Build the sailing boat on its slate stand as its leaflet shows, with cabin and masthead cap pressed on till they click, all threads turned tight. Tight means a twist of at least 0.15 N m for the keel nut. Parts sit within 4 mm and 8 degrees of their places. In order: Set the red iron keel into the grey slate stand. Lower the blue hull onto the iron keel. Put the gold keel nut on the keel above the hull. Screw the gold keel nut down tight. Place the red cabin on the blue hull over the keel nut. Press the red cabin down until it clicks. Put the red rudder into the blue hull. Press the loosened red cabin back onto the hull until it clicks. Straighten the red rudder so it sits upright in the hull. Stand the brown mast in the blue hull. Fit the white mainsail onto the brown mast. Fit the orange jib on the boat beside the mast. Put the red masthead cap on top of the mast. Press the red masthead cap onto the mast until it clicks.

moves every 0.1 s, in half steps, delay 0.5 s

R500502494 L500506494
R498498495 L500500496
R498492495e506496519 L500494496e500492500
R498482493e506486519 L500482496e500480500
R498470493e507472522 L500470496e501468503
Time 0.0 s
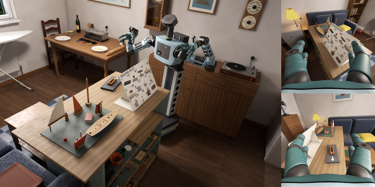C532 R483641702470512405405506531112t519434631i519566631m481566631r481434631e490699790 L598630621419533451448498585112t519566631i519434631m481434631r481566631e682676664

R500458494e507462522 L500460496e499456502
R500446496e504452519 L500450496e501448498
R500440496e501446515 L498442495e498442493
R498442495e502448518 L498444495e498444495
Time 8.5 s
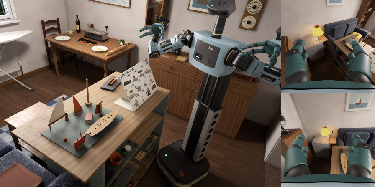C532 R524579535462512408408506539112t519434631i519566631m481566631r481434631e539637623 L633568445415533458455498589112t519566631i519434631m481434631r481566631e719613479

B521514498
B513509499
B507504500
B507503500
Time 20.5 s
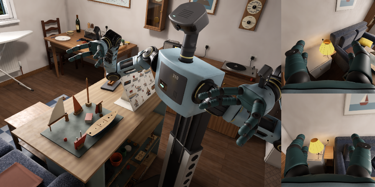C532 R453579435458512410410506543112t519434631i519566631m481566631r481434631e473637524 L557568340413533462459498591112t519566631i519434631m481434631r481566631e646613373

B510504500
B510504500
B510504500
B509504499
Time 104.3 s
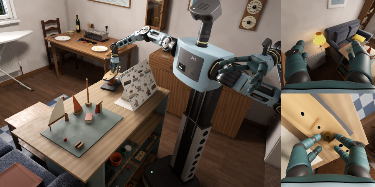C532 R462694646500600500443500582034t519475631i519525631m481525631r481475631e525603625 L591568399413533462459498591112t519566631i519434631m481434631r481566631e681613432

hold
Rt500506500i500495500m500495500r500505500
hold
Rt500506500i500495500m500495500r500505500
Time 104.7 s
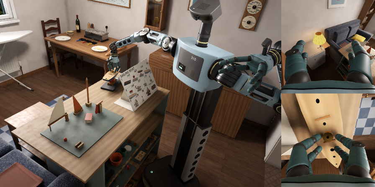C532 R461694648500600499416501554034t519475631i519525631m481525631r481475631e525605624 L591568399413533462459498591112t519566631i519434631m481434631r481566631e681613432

Rt500505500i500494500m500495500r500505500
Rt500500499i500495500m500495500r500505500
Rt500505498i500493498m500494498r500506498
Rt500514495i500481492m500483493r500518493
Rt500522490i500470484m500473485r500528485
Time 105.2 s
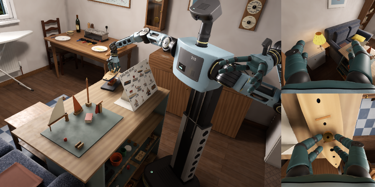C532 R461694648500600500416500554025t519480631i519522631m481521631r481479631e525605624 L591568399413533462459498591112t519566631i519434631m481434631r481566631e681613432

R503498499500504500500t500524489i500467482m500474485r500526484
R506498496500528500500m500481488r500519488
R511498493500560500500t500522491i500468483m500482490r500517490
R515498489500596500500t500521491i500469484m500483491
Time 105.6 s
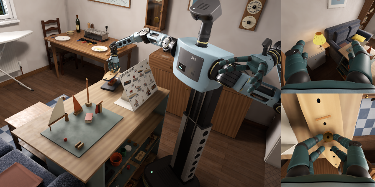C532 R461694648500600500416500554022t519481631i519519632m481516631r481484631e525605624 L591568399413533462459498591112t519566631i519434631m481434631r481566631e681613432

R515498484500624500500t500520491i500470484m500484491r500516491
R512498479500640500500t500519492i500471486m500485492r500515492
R509498476500646500500t500518493i500473487m500487493r500513493
R503498475500648500500i500474487
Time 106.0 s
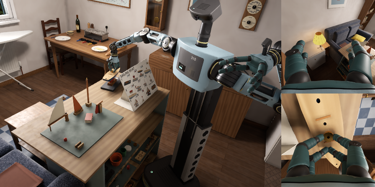C532 R461694647500600500420500560018t519484630i519518631m481506626r481495626e525604625 L591568399413533462459498591112t519566631i519434631m481434631r481566631e681613432

R497498475500650500500t500517493i500474488m500488494r500512494
R492498476500650500500i500476489m500489495r500511495
R487498478500650500500t500516494m500490495r500510495
R484498481499650502500i500477490m500491495
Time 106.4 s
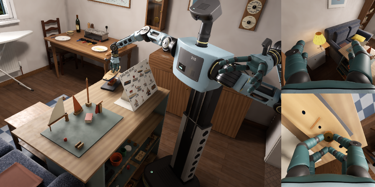C532 R463694645500600500475500597018t519484631i519518631m481505627r481495627e526600625 L591568399413533462459498591112t519566631i519434631m481434631r481566631e681613432

R480498486499650502500t500515494i500478490r500509495
R478498492499650502500t500514495i500479491m500492496r500508496
R477498498500650500500m500493496
R478498502500650500500i500480491r500507496
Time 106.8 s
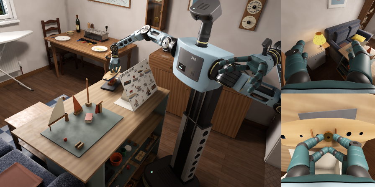C532 R462694641500600500555500583018t519484631i519518631m481506627r481494627e526600625 L591568399413533462459498591112t519566631i519434631m481434631r481566631e681613432

R478498507500650500500i500480492m500493497
R479498511500650500500
R484498515500650500500
R487498518500650500500
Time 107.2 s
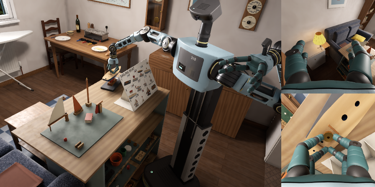C532 R459694639500600500599500514019t518483631i519518631m481506627r481494627e525604624 L591568399413533462459498591112t519566631i519434631m481434631r481566631e681613432

R492498521502650501500t500512496i500480492m500494497r500506497
R496498522502648501500i500481493
R502498524500648500500m500495498r500505498
R506498524500648500500t501511496i499482493m500496498
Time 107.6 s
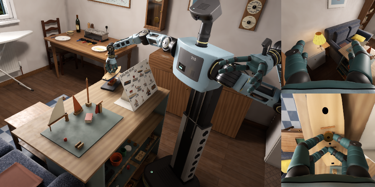C532 R455694640500600500576500435019t518484631i519518631m481506627r481494627e523610622 L591568399413533462459498591112t519566631i519434631m481434631r481566631e681613432

R511500521500650500500i499482493r500504498
R516500519500650500500t501510496i499483493m500497498r500503498
R520500516500648500500t500510497i499484494m500497499
R522498510500642500500i499484494
